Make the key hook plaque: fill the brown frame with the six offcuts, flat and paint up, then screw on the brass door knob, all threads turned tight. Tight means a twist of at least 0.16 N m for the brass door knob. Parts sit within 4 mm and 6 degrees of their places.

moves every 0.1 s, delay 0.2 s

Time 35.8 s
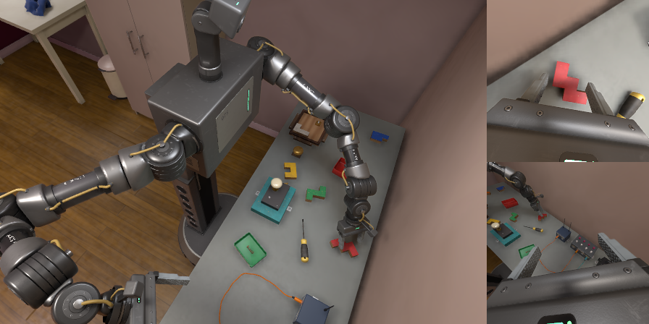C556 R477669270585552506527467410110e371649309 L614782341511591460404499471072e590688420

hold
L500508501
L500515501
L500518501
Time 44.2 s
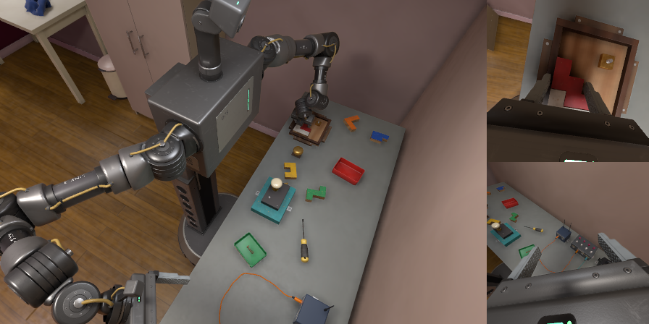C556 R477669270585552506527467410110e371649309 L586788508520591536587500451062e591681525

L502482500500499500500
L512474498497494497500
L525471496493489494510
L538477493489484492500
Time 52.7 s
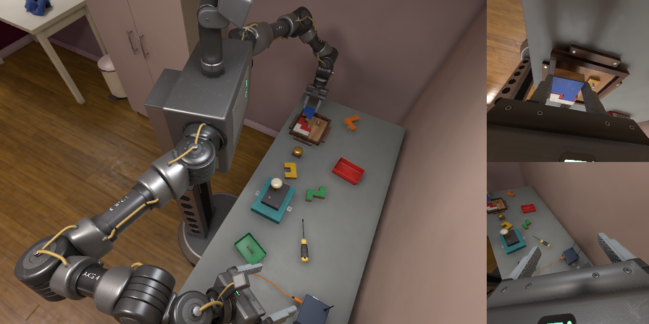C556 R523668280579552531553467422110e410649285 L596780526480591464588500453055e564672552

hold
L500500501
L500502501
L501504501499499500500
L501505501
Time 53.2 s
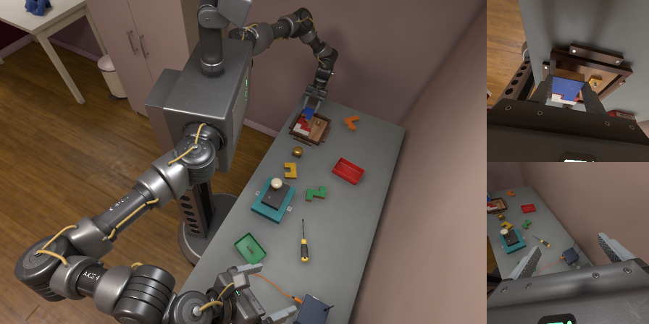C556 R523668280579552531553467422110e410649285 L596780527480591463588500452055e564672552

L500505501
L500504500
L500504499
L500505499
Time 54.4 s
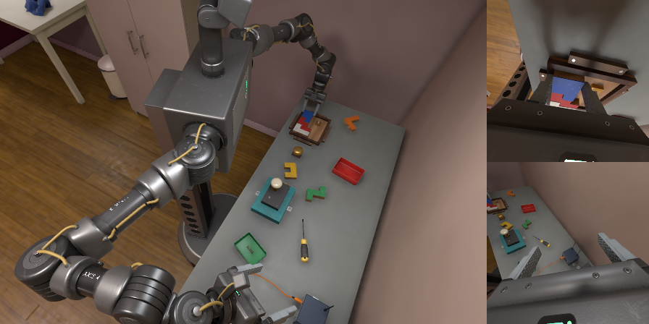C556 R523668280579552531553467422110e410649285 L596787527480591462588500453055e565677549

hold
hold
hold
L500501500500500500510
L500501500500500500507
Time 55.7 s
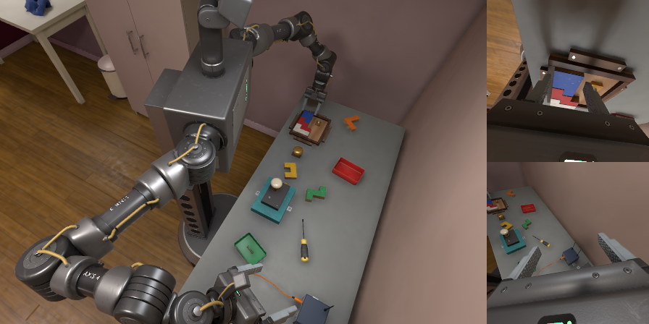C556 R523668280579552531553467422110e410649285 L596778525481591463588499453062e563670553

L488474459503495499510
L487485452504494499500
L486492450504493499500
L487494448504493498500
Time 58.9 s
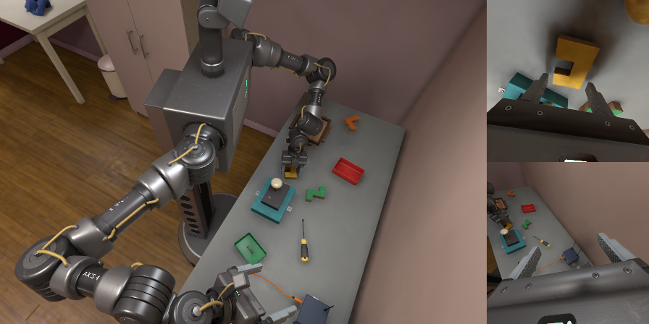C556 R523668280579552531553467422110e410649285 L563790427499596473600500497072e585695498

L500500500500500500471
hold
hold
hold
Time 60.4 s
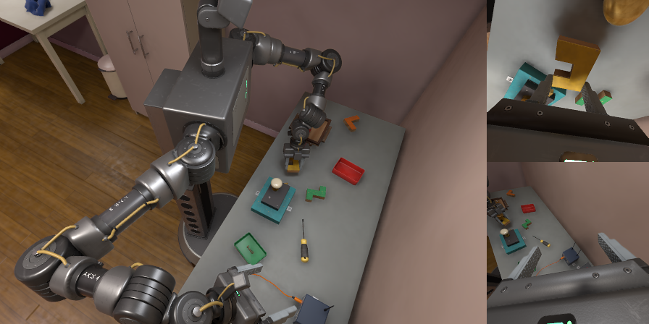C556 R523669280579552531553467422110e410649285 L566772431501597474600500503055e590682501

L530486546503484499500e493477542
L531493549503482499500
L531495549503481498500
L531496548502482498500
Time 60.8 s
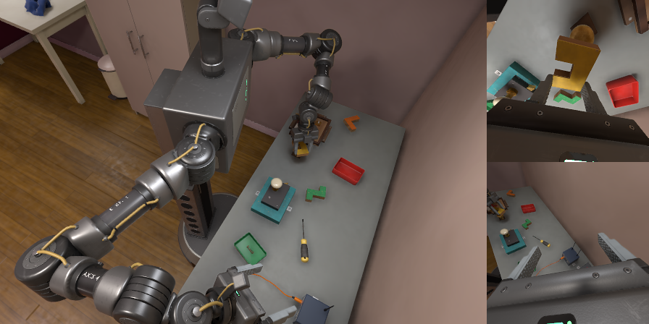C556 R523668280579552531553467422110e410649285 L577765450507597479597498526055e587671518

L531497548501482498500
L531499549500482499500e477490539
L532500549500482499500
L531502548499482499500
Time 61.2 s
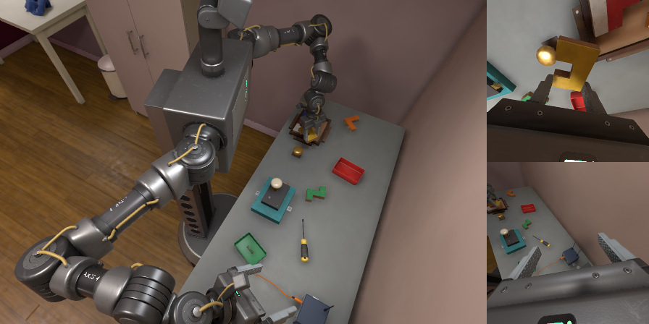C556 R523669280579552531553467422110e410649285 L592763473515598484585496553055e578667537

L531503548498482499500
L530505548498482500500
L530506547498482500500e482498519
L529510545497483499500e486501513
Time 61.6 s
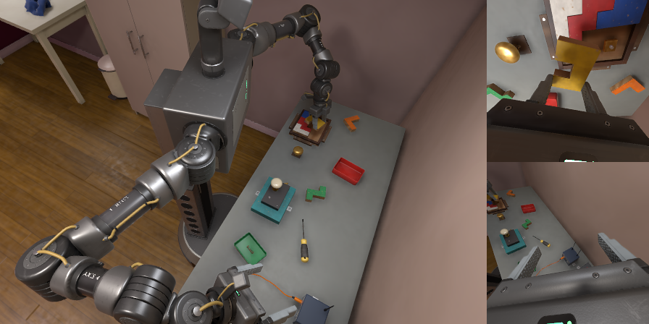C556 R523668280579552531553467422110e410649285 L603765491519597486570497571055e568666549

L528515542497485499500e490503509
L522524534498488499500e496510502
L516530525499491499500
L508528513500495499500
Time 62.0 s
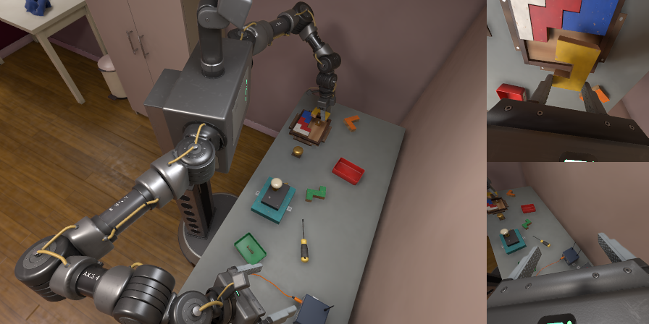C556 R523668280579552531553467422110e410649285 L614771508522597486553500585055e563668553

L503520504500498500500
L500511500
hold
hold
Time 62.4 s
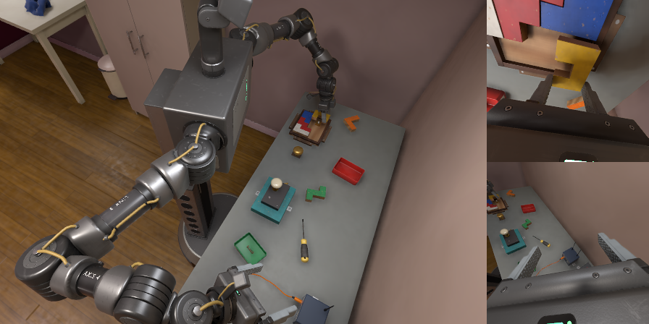C556 R523668280579552531553467422110e410649285 L617781512523596487548500588055e564673551

hold
hold
L501502500500499500500
L501504500
L501505499
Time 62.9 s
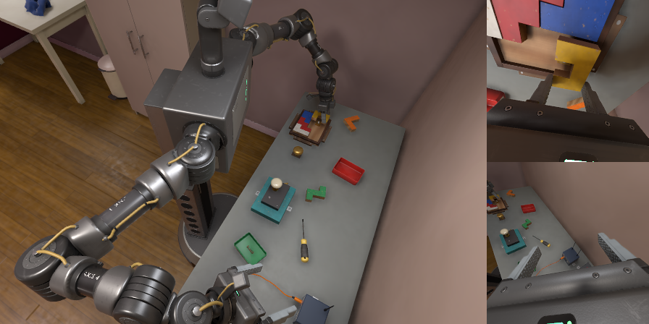C556 R523668280579552531553467422110e410649285 L617781512523596487548500588055e564673551

L500504499501500499500
L500504500
L499505500500500500500
L499505500
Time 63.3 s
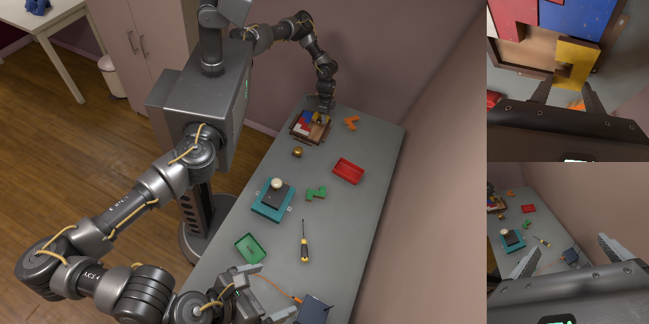C556 R523669280579552531553467422110e410649285 L617783512524596488548499588055e565674550

L499505500
L500505501
L500505501
L500505500
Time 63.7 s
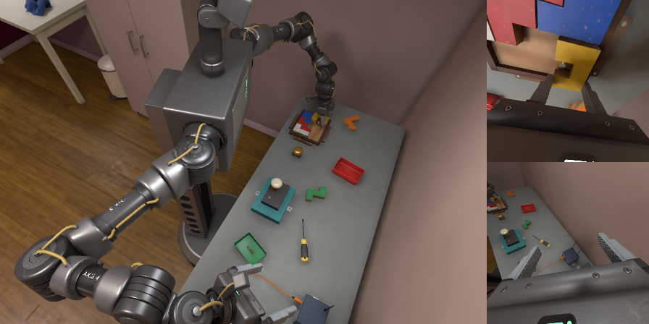C556 R523668280579552531553467422110e410649285 L617785512524596488548499588055e565676549

L500505500
L500505500
L499504500
L500502500
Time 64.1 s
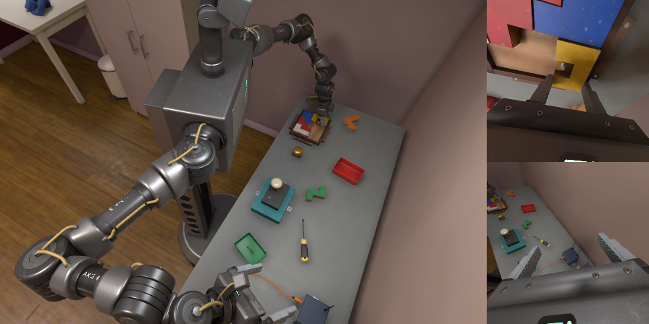C556 R523668280579552531553467422110e410649285 L617787512524596488548500588055e565677549

L500501500
hold
hold
L500500500500500500510
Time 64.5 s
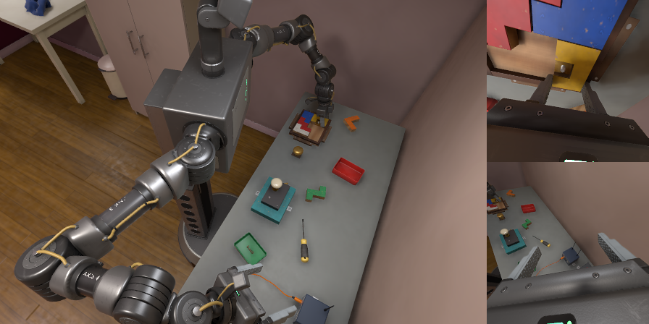C556 R523669280579552531553467422110e410649285 L617788512524596488548500588055e566678548

L500500500500500500508
hold
hold
L500495500
L500486500
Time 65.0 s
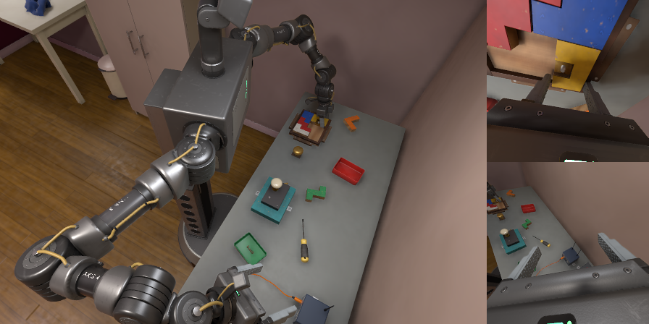C556 R523668280579552531553467422110e410649285 L617788512524596488548500588063e566678548

L508477502500495499500
L520470505501488499500
L535472507502479499480e514488489
L547482509503472498500e523495477
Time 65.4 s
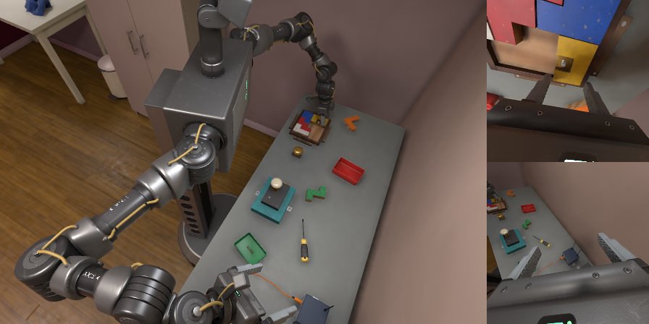C556 R523668280579552531553467422110e410649285 L619781512525596489543499590063e565673550

L553492510502468497500e525504470
L554500510500467496500e525511465
L551507510498469496500e525516460
L545514510498473496500
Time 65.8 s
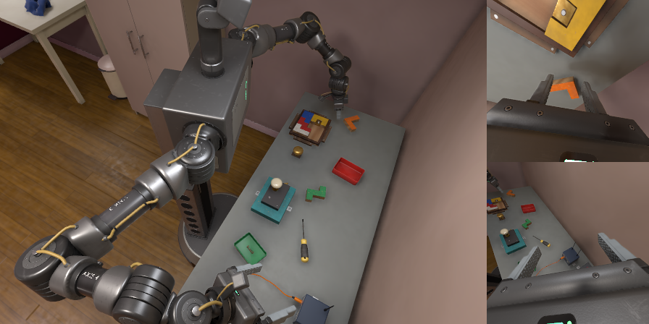C556 R523669280579552531553467422110e410649285 L638775516530595503504496600043e575674538

L534517507498479497500
L518518503499488498500
L507513502500495498500
L502507501
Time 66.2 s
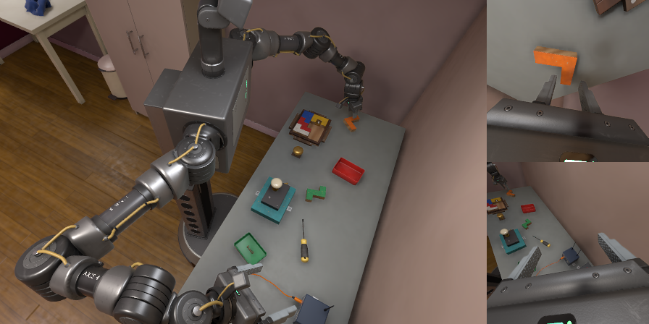C556 R523668280579552531553467422110e410649285 L655780520531594510469500595043e582683523

hold
hold
hold
L500508500
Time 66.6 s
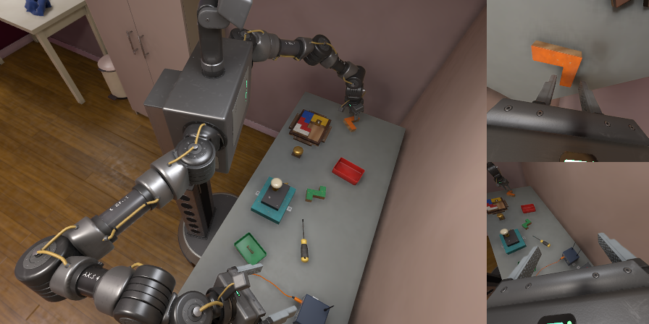C556 R523668280579552531553467422110e410649285 L656783520532594511466500594043e582684521

L500515500
L500517499
L501514500
L500509500
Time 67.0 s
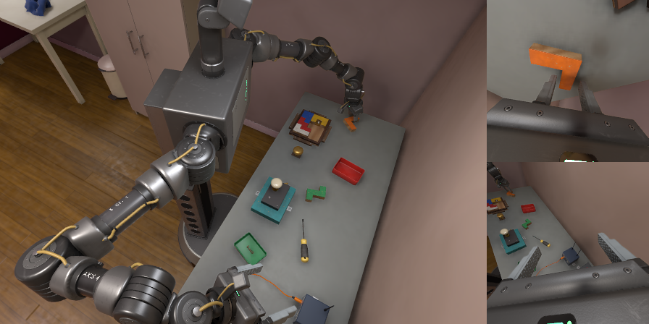C556 R523669280579552531553467422110e410649285 L656788520532594511467500594043e582688518

hold
hold
L500499500500500500471
hold
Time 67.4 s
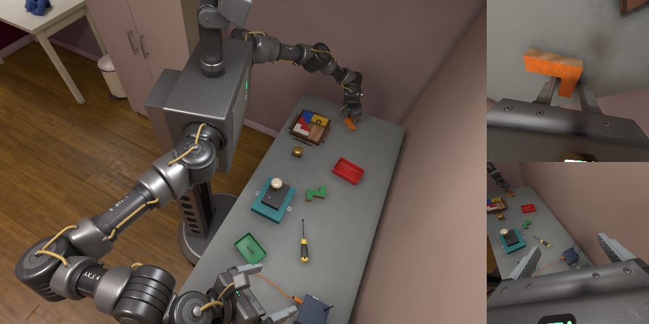C556 R523669280579552531553467422110e410649285 L656790520532594511467500594043e582690516

hold
hold
hold
hold
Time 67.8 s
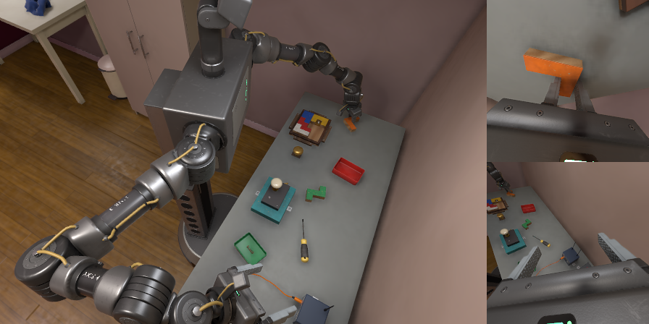C556 R523669280579552531553467422110e410649285 L656790520532594511467500594026e582690516

L500491500
L499481500501501500500
L495470498502508502500
L489465495503516504500e498467526
L483470493505523504500e496468526
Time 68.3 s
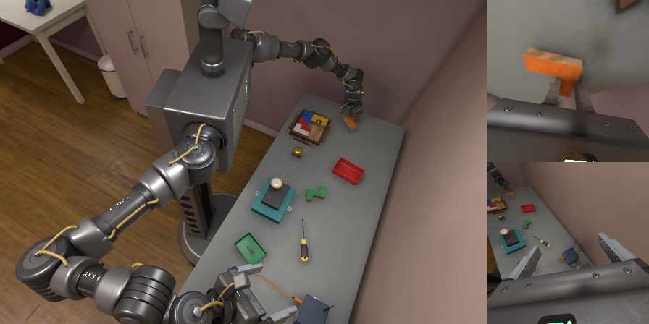C556 R523669280579552531553467422110e410649285 L656783519532594511471498596026e582684522

L479478491507528504500
L478487490508530504500
L479492490508531504500
L479495490508531503500
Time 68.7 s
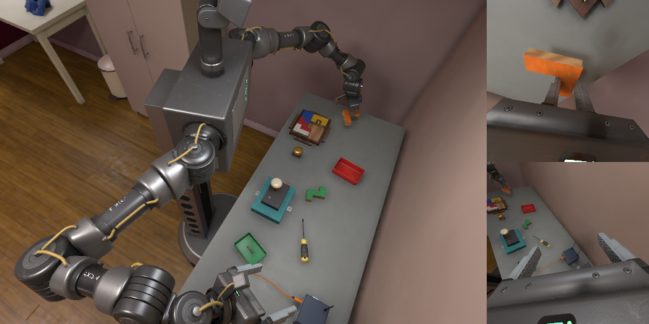C556 R523669280579552531553467422110e410649285 L647772515531595508515487598026e580673532

L479496490507531503500
L478497490506531504500e498488507
L479498490505531505500
L478499489504531506500
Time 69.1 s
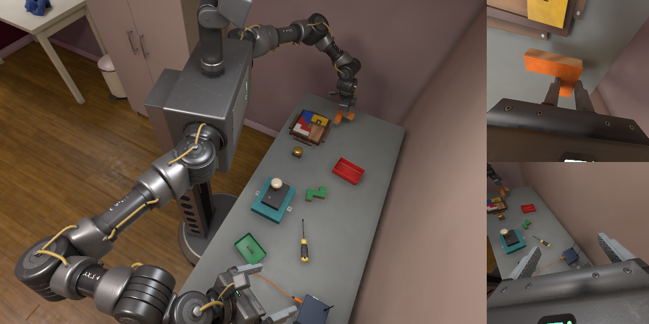C556 R523668280579552531553467422110e410649285 L639771512529595505552480583026e578668537

L478500489503531507500
L478501489501531508500
L477503490499531508500
L478503490497530508500
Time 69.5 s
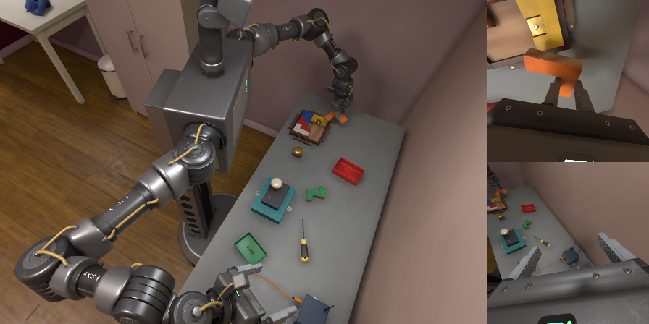C556 R523669280579552531553467422110e410649285 L629771507520598497585484549026e577665538

L478503489495530508500
L478503489494530508500
L479504489493530508500
L479505489492529507500
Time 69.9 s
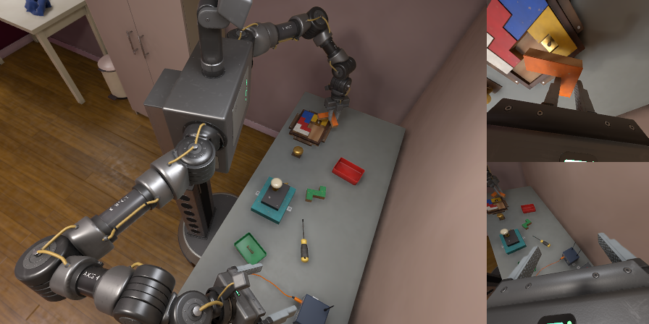C556 R523668280579552531553467422110e410649285 L620772502505599485600496508026e576664539

L480507490491527505500e501509498
L481509491490526504500e497514500
L483511492491523502500e501512497
L487513494494516501500e502509495
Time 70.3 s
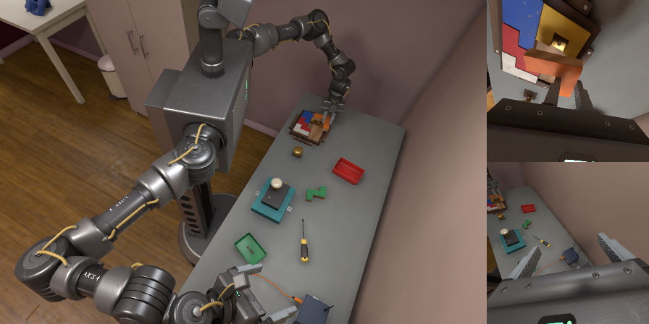C556 R523669280579552531553467422110e410649285 L612775498489596474595502468026e577668538

L493513497496509500500
L497508498498504500500
hold
hold
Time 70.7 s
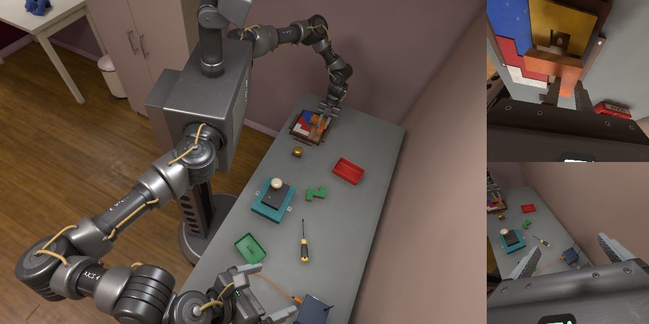C556 R523669280579552531553467422110e410649285 L608780496483594470588500452026e577671536

hold
L500501500
L500503499
L500504498500501501500
L500504499
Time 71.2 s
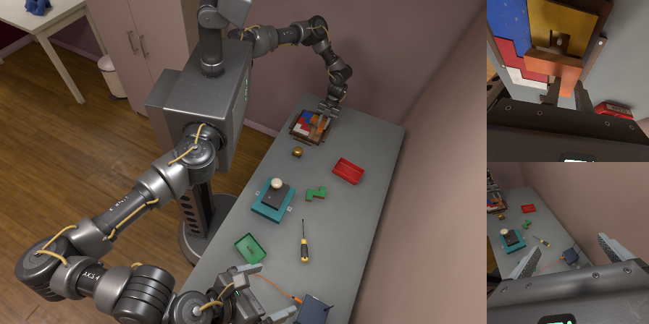C556 R523668280579552531553467422110e410649285 L608781496483594470588500452026e578672536

L500505500
L500505501
L500505500
L499505500
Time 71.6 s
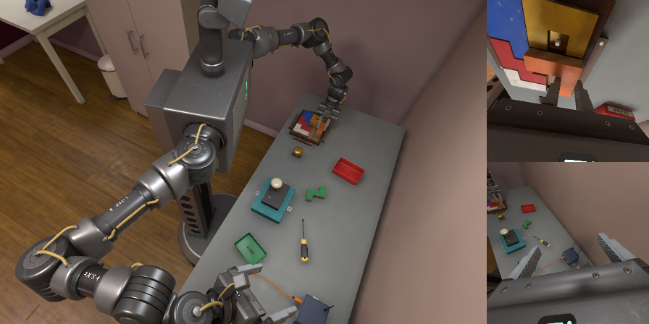C556 R523669280579552531553467422110e410649285 L608783496482594470588501452026e578673534

L499505500
L500505501
L500505501
L500505501
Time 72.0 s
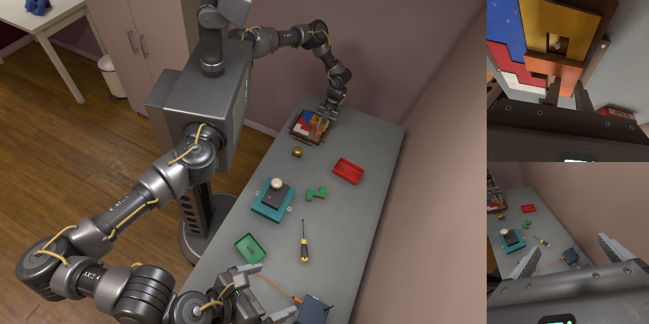C556 R523668280579552531553467422110e410649285 L608785496482594470588501452026e578675534

L500505501
L501505501
L501504500
hold
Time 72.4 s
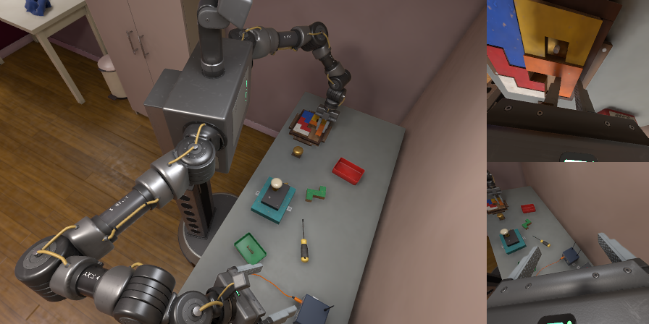C556 R523668280579552531553467422110e410649285 L608787496482594470588501452026e578676533

hold
L499500500500500500500
hold
hold
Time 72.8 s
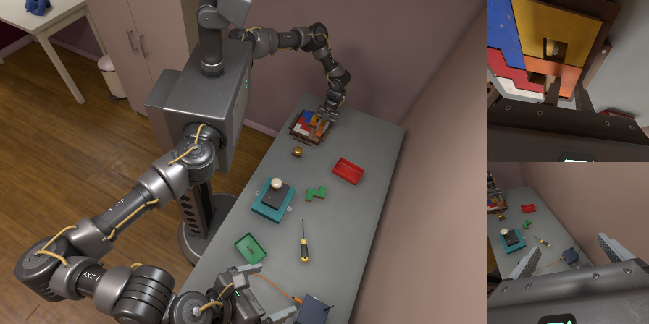C556 R523669280579552531553467422110e410649285 L608788496483594470588501452026e578677533

L500501500500500500510
L500501500500500500507
hold
hold
L500495500
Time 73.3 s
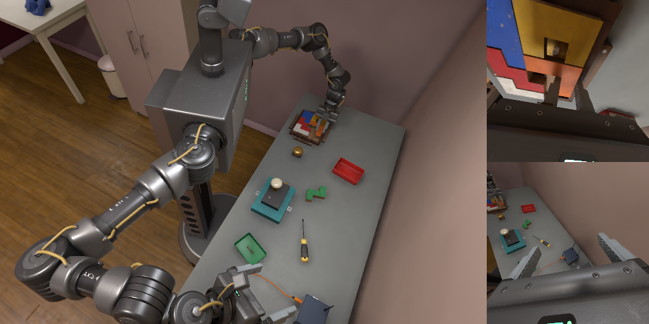C556 R523669280579552531553467422110e410649285 L608788496483594470588501452033e578677533

L500486500
L500478495500502498500
L498472484501506496500
L497473472501510494500
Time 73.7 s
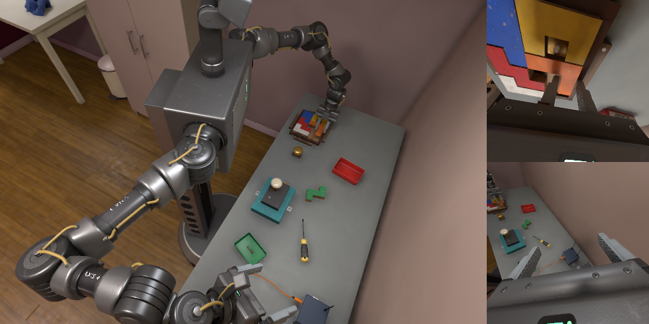C556 R523668280579552531553467422110e410649285 L608784496483594470588500452033e578673535

L498481465502512491500
L499490461503514490510e511490484
L500494459503515489500e514492478
L500495459503514489500
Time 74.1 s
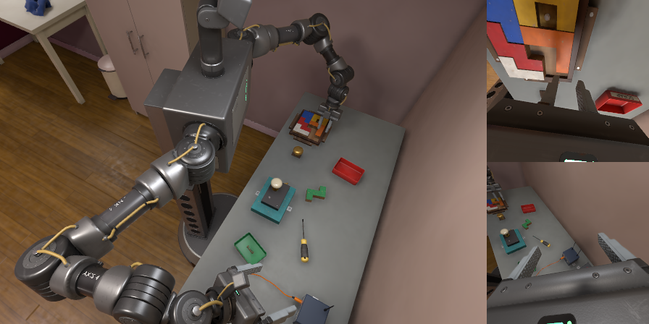C556 R523668280579552531553467422110e410649285 L607775484489596475579493439033e581667532

L499495460504514490500
L498495460504515491500
L498496458504515491500
L496497458505515492500
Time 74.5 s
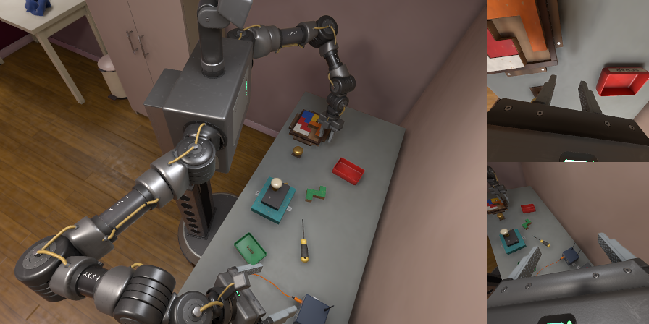C556 R523668280579552531553467422110e410649285 L607773467499598481563486423043e587666521

L494498457505516493500e515495453
L493499458505517494500e513495451
L490501457505517496500
L488502457505517498500
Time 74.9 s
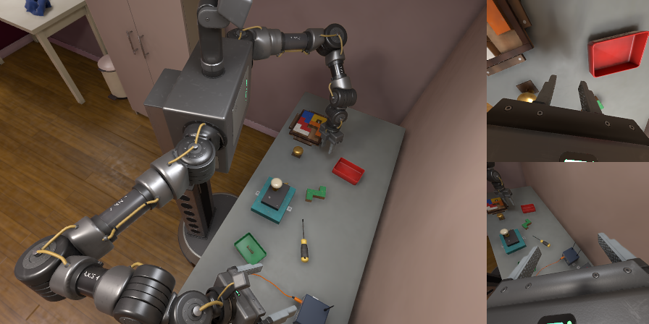C556 R523669280579552531553467422110e410649285 L605772449507599487541486410043e593664502

L486503457505517500500
L484505458504517501500
L484506459504517502500
L483506458504518503500
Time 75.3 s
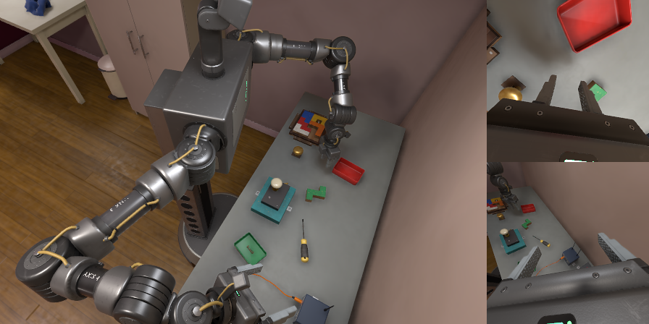C556 R523668280579552531553467422110e410649285 L600773430506600493517492402043e595666481

L483507458503518503500e491503449
L484510461503516502500e489506453
L487514465503515501500e487512458
L490517474502511501500e488520470
